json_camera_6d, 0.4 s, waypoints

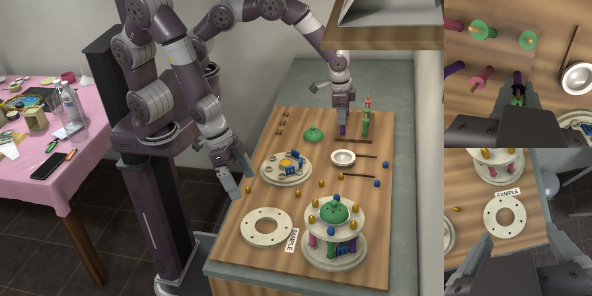R 54 93 1139, 43 85 30, -39 48 -79, 94. L 416 -100 1498, 20 81 56, -31 59 -74, 22. Base. Camera 944, -14 -80 -58
{"right": {"position": [0.054, 0.093, 1.139], "rotation": [0.812, -0.220, -0.540, -0.394, 0.476, -0.786], "gripper": 0.094}, "left": {"position": [0.416, -0.100, 1.498], "rotation": [0.928, 0.023, -0.373, -0.313, 0.591, -0.744], "gripper": 0.022}, "base": [0.000, 0.000, 0.000]}

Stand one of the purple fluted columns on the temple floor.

{"right": {"position": [0.054, 0.093, 1.139], "rotation": [0.812, -0.220, -0.540, -0.394, 0.477, -0.786], "gripper": 0.094}, "left": {"position": [0.415, -0.111, 1.491], "rotation": [0.928, 0.022, -0.373, -0.313, 0.591, -0.743], "gripper": 0.016}, "base": [0.000, 0.000, 0.000]}
